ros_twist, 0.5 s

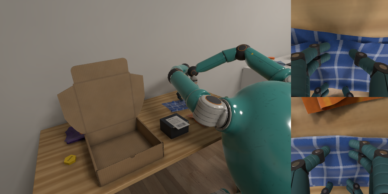R 536 27 827, 0 -1 -100, -6 100 -1, 35, tips 0 -27 145, 12 26 146, -12 25 146. L 648 28 825, 0 0 -100, 5 -100 0, 35, tips 0 27 146, 12 -26 147, -12 -25 147. Base. Camera -398 628 1362, 89 -25 -39, -30 -95 -9

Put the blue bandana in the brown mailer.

right_twist: {linear: {x: 0.000, y: 0.000, z: -0.027}, angular: {x: 0.00, y: 0.00, z: 0.00}}
right_gripper: {position: 0.035}
right_thumb: {thumb_x: 0.000, thumb_y: 0.000, thumb_z: 0.000}
right_index: {index_x: 0.000, index_y: 0.000, index_z: 0.000}
right_middle: {middle_x: 0.000, middle_y: 0.000, middle_z: 0.000}
left_twist: {linear: {x: -0.001, y: 0.005, z: -0.026}, angular: {x: 0.00, y: 0.00, z: 0.00}}
left_gripper: {position: 0.035}
left_thumb: {thumb_x: 0.000, thumb_y: 0.000, thumb_z: 0.000}
left_index: {index_x: 0.000, index_y: 0.000, index_z: 0.000}
left_middle: {middle_x: 0.000, middle_y: 0.000, middle_z: 0.000}
cmd_vel: {linear: {x: 0.000, y: 0.000}, angular: {z: 0.000}}
